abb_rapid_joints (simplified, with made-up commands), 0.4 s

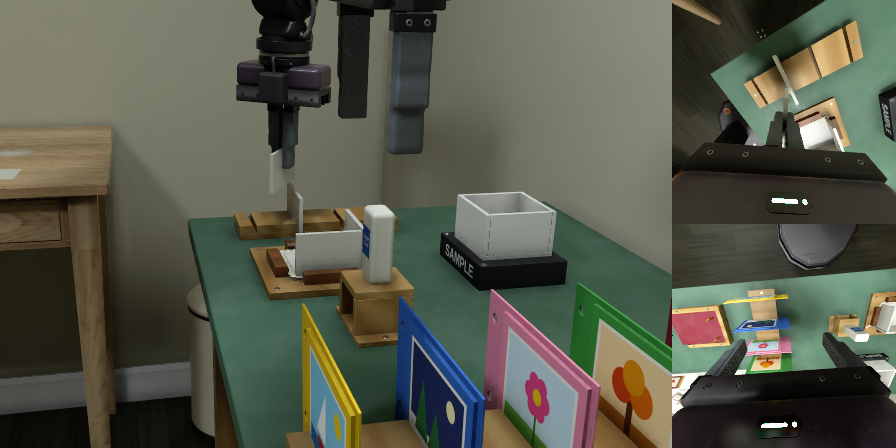R joints -36 130 42 120 -72 26 151, 418 -253 256, 0 0 -100, 0 100 0, 110. L joints 106 49 -120 109 -70 4 25, 448 232 112, -1 0 -100, 84 -54 -1, 4. Torso joints 747. Base. Camera 253 -773 355, 24 92 -31, 97 -25 3
T_ROB_R: MoveAbsJ [-35.9,130.3,42.4,120.3,-71.9,26.3,150.7], v10, fine, tool0;
T_ROB_R: g_MoveTo 110.0;
T_ROB_L: MoveAbsJ [105.8,49.0,-120.0,108.8,-70.0,4.1,24.8], v10, fine, tool0;
T_ROB_L: g_MoveTo 3.9;
Set_torso [746.6];
Set_base [0.0,0.0,0.0];

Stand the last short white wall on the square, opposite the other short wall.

T_ROB_R: MoveAbsJ [-35.8,130.3,42.4,120.3,-71.9,26.3,150.7], v10, fine, tool0;
T_ROB_L: MoveAbsJ [104.1,41.5,-120.6,104.7,-67.0,4.8,2.5], v150, fine, tool0;
T_ROB_L: g_MoveTo 0.0;
